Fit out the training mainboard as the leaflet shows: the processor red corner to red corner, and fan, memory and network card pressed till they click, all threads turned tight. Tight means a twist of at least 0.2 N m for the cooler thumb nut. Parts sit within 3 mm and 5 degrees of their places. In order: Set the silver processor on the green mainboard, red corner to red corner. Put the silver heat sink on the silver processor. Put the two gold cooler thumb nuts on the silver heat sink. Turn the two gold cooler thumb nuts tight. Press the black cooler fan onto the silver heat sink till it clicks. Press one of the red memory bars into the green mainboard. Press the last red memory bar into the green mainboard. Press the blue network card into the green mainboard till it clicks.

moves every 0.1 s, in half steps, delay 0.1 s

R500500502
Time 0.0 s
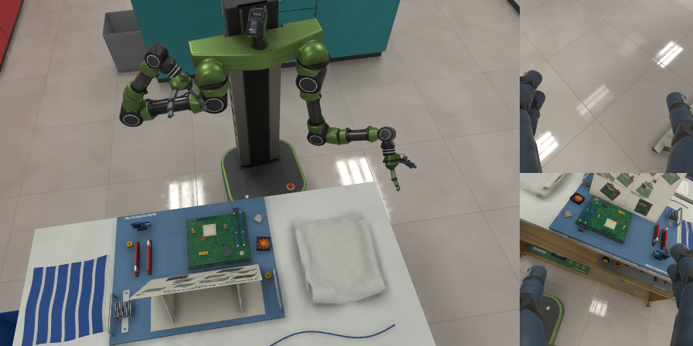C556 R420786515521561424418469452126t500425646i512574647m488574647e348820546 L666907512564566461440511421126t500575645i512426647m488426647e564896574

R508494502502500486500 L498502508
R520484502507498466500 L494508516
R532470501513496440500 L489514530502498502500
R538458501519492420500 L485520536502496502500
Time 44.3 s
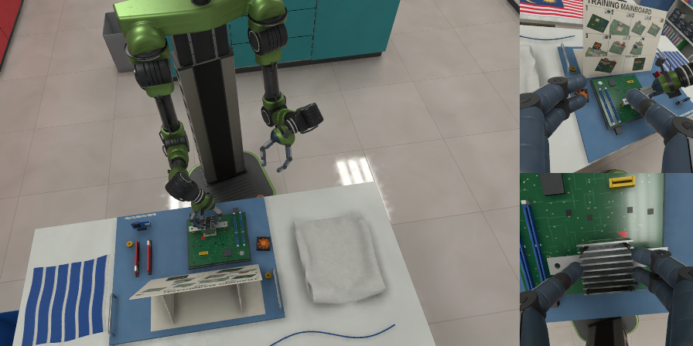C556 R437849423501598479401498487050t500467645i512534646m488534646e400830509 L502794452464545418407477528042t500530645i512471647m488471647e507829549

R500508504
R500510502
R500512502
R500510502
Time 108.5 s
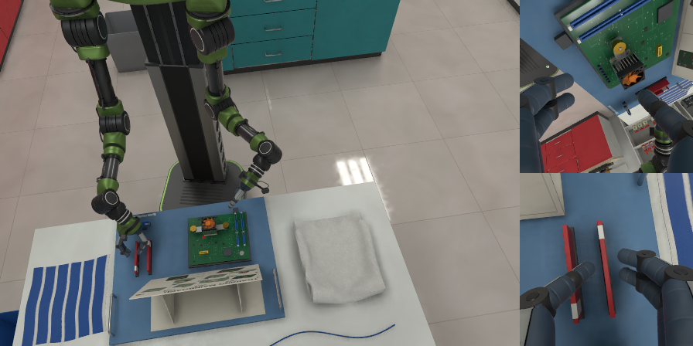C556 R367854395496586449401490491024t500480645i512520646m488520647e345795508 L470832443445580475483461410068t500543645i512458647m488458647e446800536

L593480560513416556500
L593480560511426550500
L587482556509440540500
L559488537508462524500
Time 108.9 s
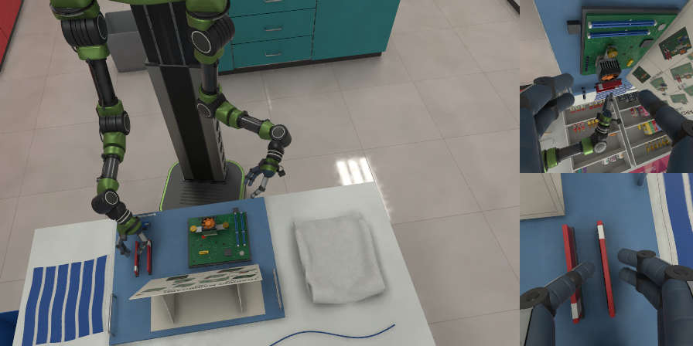C556 R367854395496586449401490491024t500480645i512520646m488520647e345795508 L485828452439564453535469412068t500543645i512458647m488458647e438799537

L532494521
L508498508502494504500
hold
L498500502500500500500
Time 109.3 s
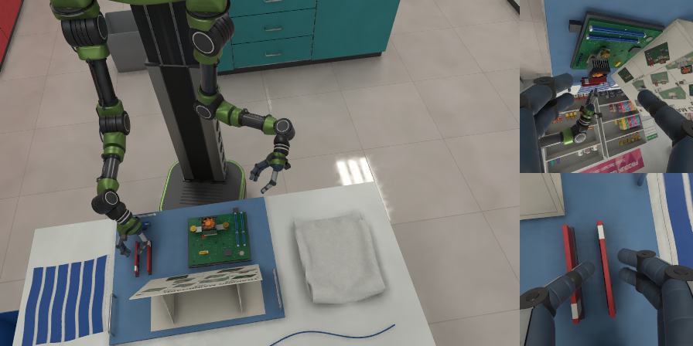C556 R367854395496586449401490491024t500480645i512520646m488520647e345795508 L489827454439561449544472415068t500543645i512458647m488458647e438799536

hold
hold
hold
R502498502 L502500502
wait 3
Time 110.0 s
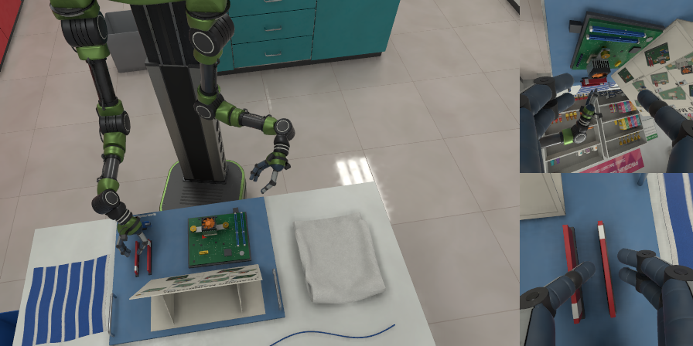C556 R367854395496586449401490491024t500480645i512520646m488520647e345795508 L489827454440561449544473415068t500543645i512458647m488458647e438799536

R498526502 Lt500496500i500504500m500504500
R496552504 Lt500488500i500512500m500512500
R496564504 Lt500488500i500512500m500512500
R498554502 Lt500488500i500512500m500512500
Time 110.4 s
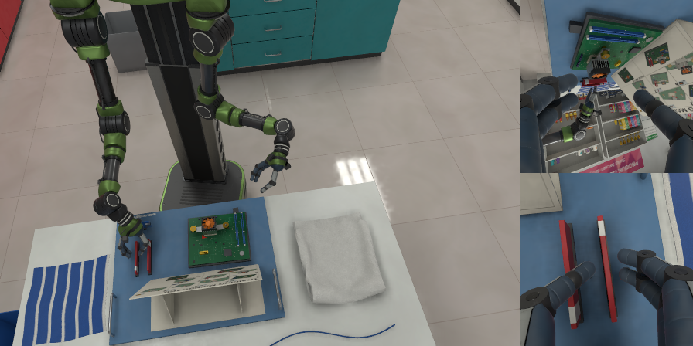C556 R367861395496586449401490491024t500480645i512520646m488520647e345795507 L489828454440561449544473415050t500533646i512467647m488467647e438799536

R500532502 Lt500488500i500513500m500512500
Lt500496499i500504499m500504499
Lt500487496i500511497m500511497
Lt500498499i500502499m500502499
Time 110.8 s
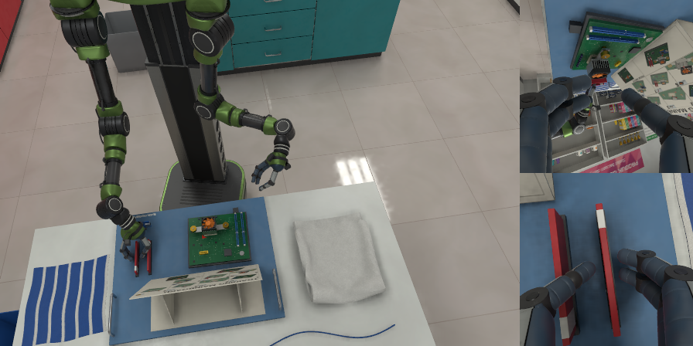C556 R367865395496586449401490491024t500480645i512520646m488520647e345795506 L489828454440561449544473415029t500523644i512477646m488477646e438799536

Lt500488497i500510498m500510498
Lt500502502i500500501m500500501
Rt500502500i500498500m500496499 Lt500496500i500504500m500504500
Rt500504500i500496500m500494499 Lt500505503i500497502m500497502
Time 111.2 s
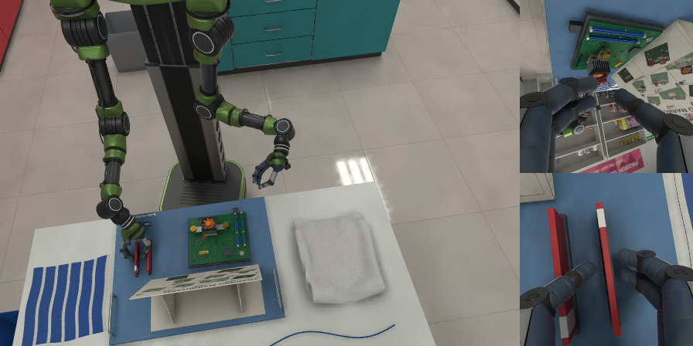C556 R367865395496586449401490491023t500480645i512520646m488520647e345795506 L489828454440561449544473415018t500518644i512482646m488482645e438799536

Lt500504501i500498501m500498501
Rt500504500i500496500m500495500 Lt500504501
Rt500504500i500496500m500496500
Rt500504500i500496500m500496500
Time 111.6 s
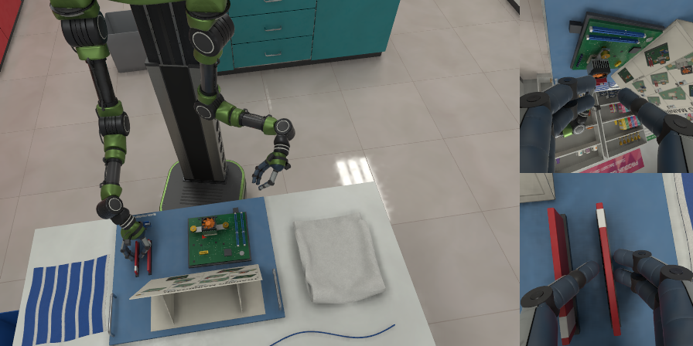C556 R367865395496586449401490491013t500485645i512515646m488513646e345795506 L489828454440561449544473415023t500521645i512481647m488480646e438799536

Rt500504500i500496500m500495500
Rt500504500i500496500m500501500
Rt500504500i500496500m500501500
Rt500504500i500496500
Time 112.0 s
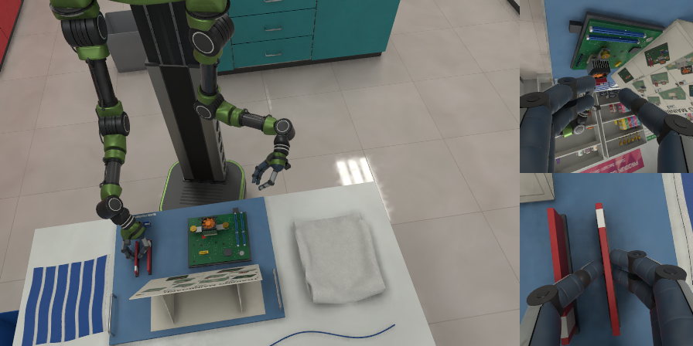C556 R367865395496586449401490491005t500490645i512511647m488513647e345795506 L489827454440561449544473415024t500521645i512480647m488480646e438799536

Rt500502499i500498499m500497499
R500492502t500512493i500490495m500488495
R500480502t500522487i500481491m500480491
R502444502t500526483i500477488m500478489
R508408504t500524485
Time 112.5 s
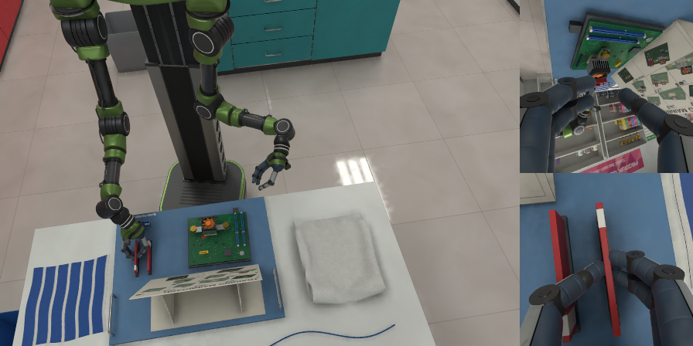C556 R367863395496586449401490491001t500492644i512510646m488511646e345795506 L489828454440561449544473415024t500521645i512480647m488480646e438799536

R532382509
R562376517
R599402530t500523486
R629436536
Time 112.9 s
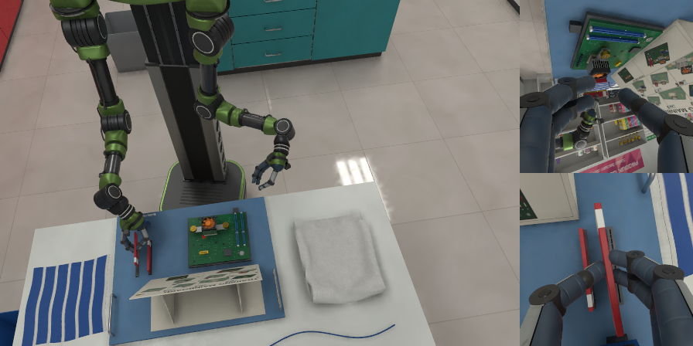C556 R373845397496586449401490491000t500493643i512510646m488511646e346796509 L489827454440561449544473415024t500521645i512480647m488480646e438799536

R649468543
R657486543500502500500
R657494545
R657498545
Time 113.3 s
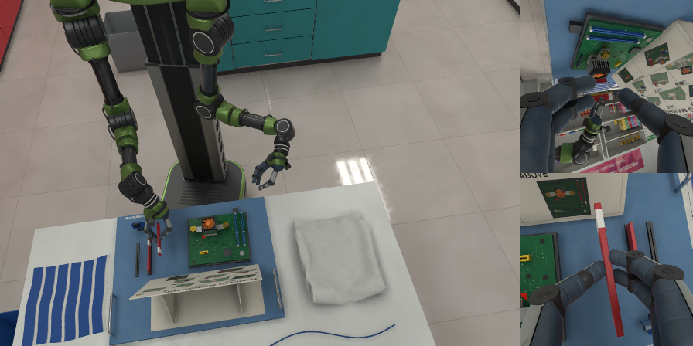C556 R401839405495586449401489492000t500493643i512510646m488511646e354796512 L490828454440561449544473415024t500521645i512480647m488480646e438799536

R657498547
R657498547500500498500
R657498547
R657498547500502498500
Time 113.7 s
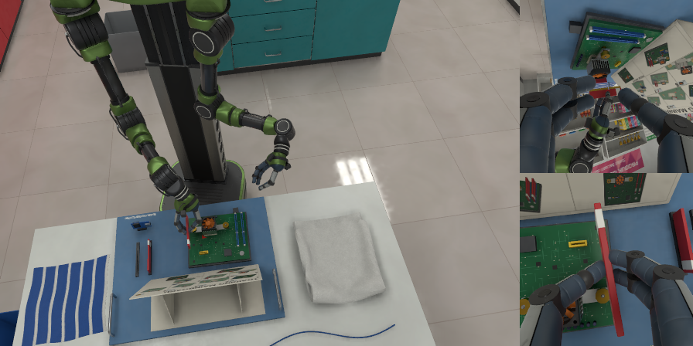C556 R428839412495586449401489493000t500493643i512510646m488511646e363794510 L490828454440561449544473415024t500521645i512480647m488480646e438799536

R657498547
R657500547
R653512545
R647530543
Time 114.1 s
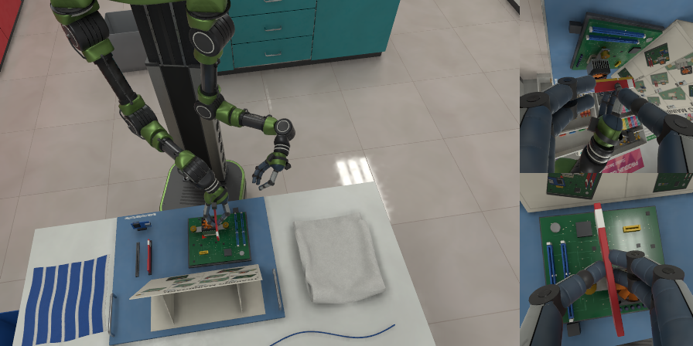C556 R455839420494586449401490494000t500493643i512510646m488511646e377788506 L490828454440561449544473415024t500521645i512480647m488480646e438799536

R615556536
R580574525
R538564515
R514536506500500498500
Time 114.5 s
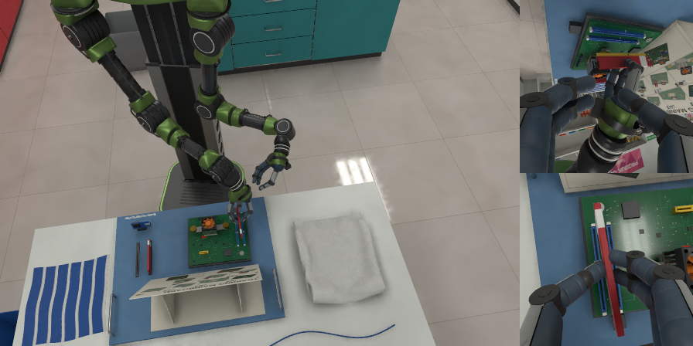C556 R471850425494586449401489494000t500493643i512510646m488511646e390780503 L490828454440561449544473415024t500521645i512480647m488480646e438799536

hold
Rt500522487i500477488m500478489
L498498502
hold
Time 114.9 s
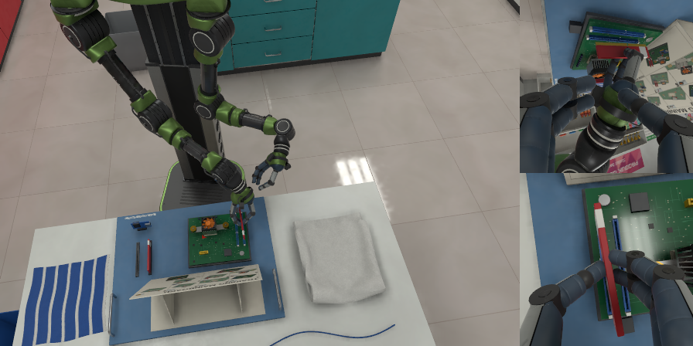C556 R472852425495586449401490494000t500493643i512510646m488511646e390780503 L490828454440561449544473415024t500521645i512480647m488480646e438799536

hold
hold
R496498502
hold
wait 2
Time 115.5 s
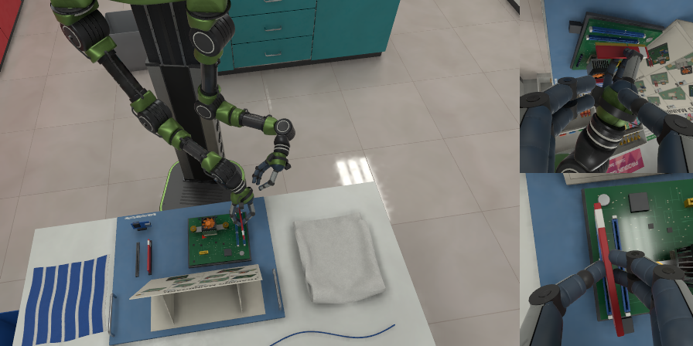C556 R471852425495586450401490494000t500493643i512510646m488511646e390780503 L490828454440561449544473415024t500521645i512480647m488480646e438799536

R500508500500502500500
R502516500500506502500
R504524500500508502500
R502524502500508502500
R500518502
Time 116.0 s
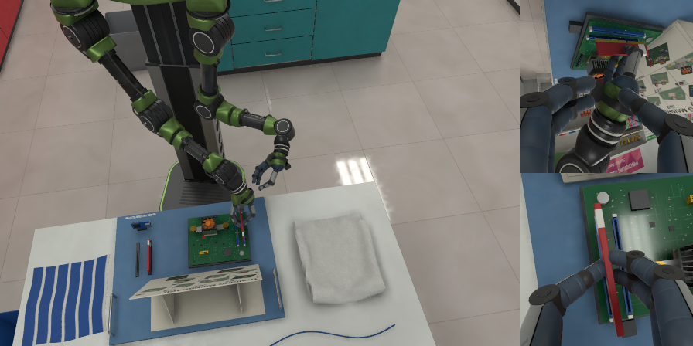C556 R472855425492586450401489497000t500493643i512510646m488511646e393777501 L490828454440561449544473415024t500521645i512480647m488480646e438799536

hold
hold
hold
hold
R500500502t500522488i500476487
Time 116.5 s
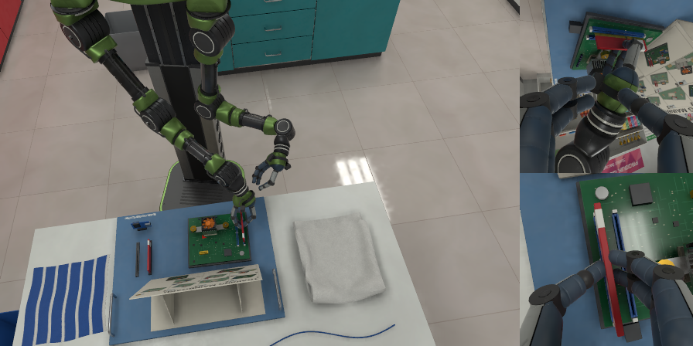C556 R472857425491586450401489498000t500493643i512510646m488511646e394776501 L489828454440561449544473415024t500521645i512480647m488480646e438799536

R500502502500500498500
R500504502
R498508504
R498510502
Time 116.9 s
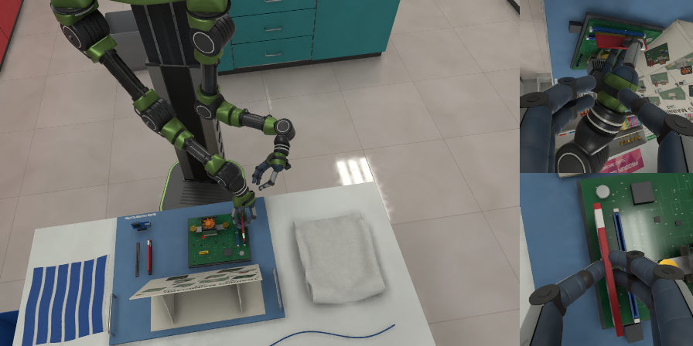C556 R472858425492586450401490498000t500492643i512510646m488510646e395775500 L490828454440561449544473415024t500521645i512480647m488480646e438799536

R498512502
R498512502
R498514502
R498514502
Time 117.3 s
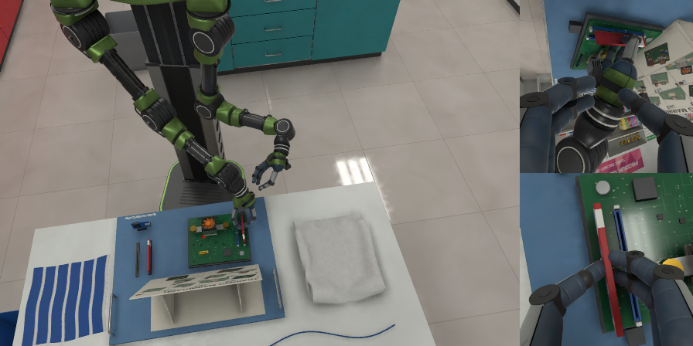C556 R472859425492586450401490498000t500493643i512510646m488511646e396774499 L489827454440561449544473415024t500521645i512480647m488480646e438799536

R496518504
R496522504
R496526504
R494530504t500524486i500479490
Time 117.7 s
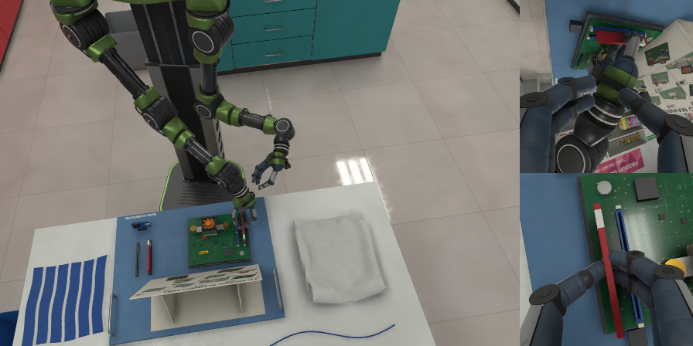C556 R473860425492586449401490498000t500493643i512510645m488511646e398771498 L489827455440561449544472415024t500521645i512480647m488480646e438799536

R500500500500500500500
hold
hold
hold
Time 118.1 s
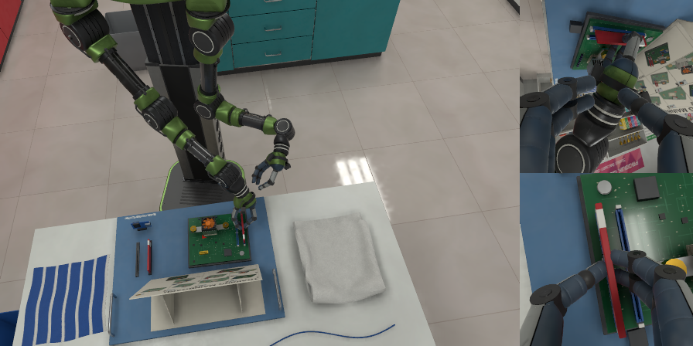C556 R473860425492586449401489498000t500495642i512511646m488512646e397772499 L490828454440561449544473415024t500521645i512480647m488480646e438799536

hold
hold
R500496498
R500492498
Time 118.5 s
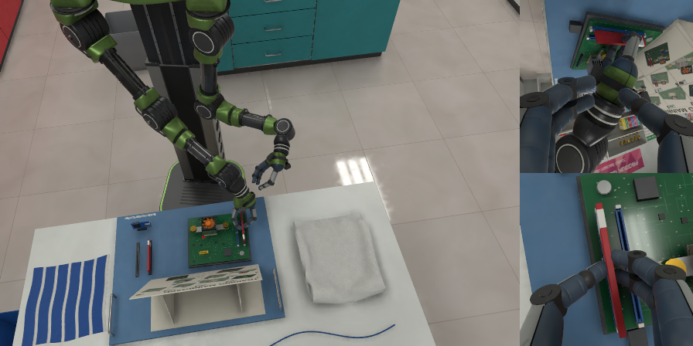C556 R473860425492586449401490498000t500495642i512512646m488512646e397772499 L489827454440561449544473415024t500521645i512480647m488480646e438799536

hold
R500492500
hold
hold
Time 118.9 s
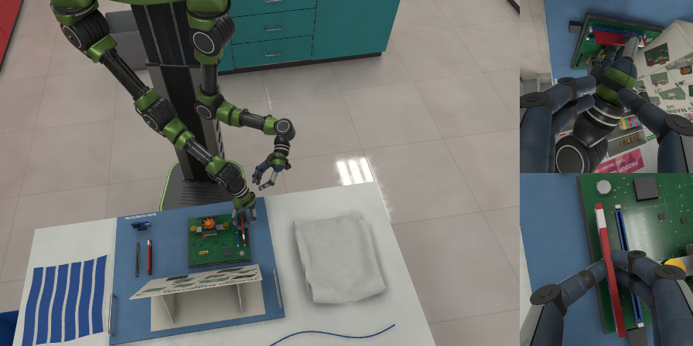C556 R472860425492586450401490498000t500494643i512511646m488512646e396774499 L490828454440561449544473415024t500521645i512480647m488480646e438799536

hold
R502494498t500517490i500483492m500483492
Rt500506497i500494498m500494498
Rt500499500i500501500m500501500
Rt500498500i500502500m500502500
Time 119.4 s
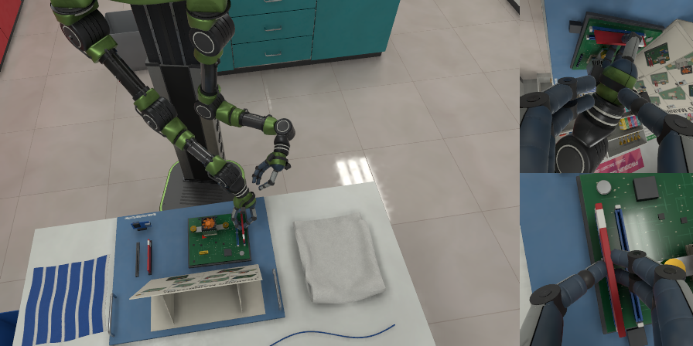C556 R473860425492586450401490498003t500493643i512513647m488513647e397773499 L489827454440561449544473415024t500521645i512480647m488480646e438799536

R500492498t500497500i500503500m500503500
R500490500t500497500
R498480502i500502499m500502499
R496466504
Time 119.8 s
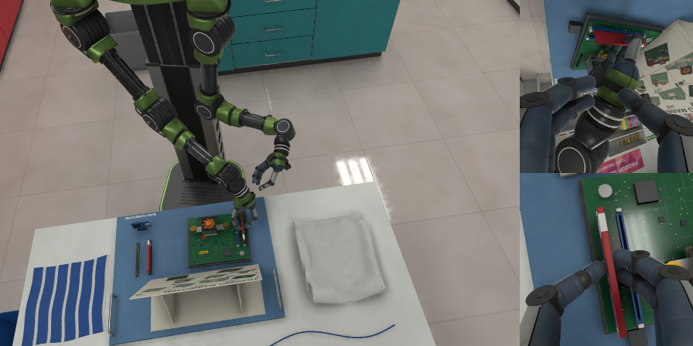C556 R473858424492586449401490498009t500490643i512516646m488516646e396774499 L490828454439561449544473415024t500521645i512480647m488480646e438799536

R484438504500502498500i500500499
R468414503498502494500t500496501i500500501m500499500
R432410503496506488500t500495502i500500501m500499501
R390426506496508484500t500495502
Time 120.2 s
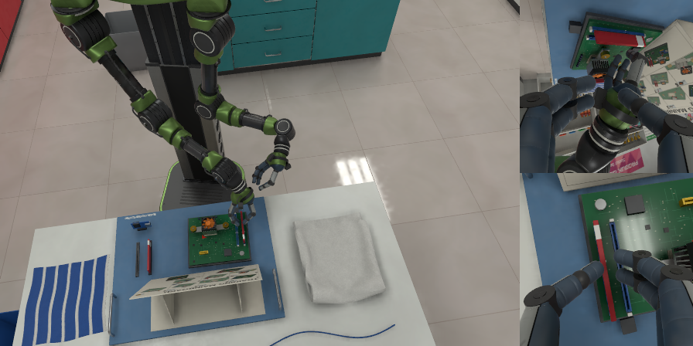C556 R469846424494586449400493499013t500487644i512516647m488517646e387783505 L490828454439561449544473415024t500521645i512480647m488480646e438799536

R356450507494512478500t500496501 L476502490500506496500
R340466509492514474500 L444506473498514490500
R334476507491514470500 L405510452498526482500
R334478507491516466500 L377512438496538474500
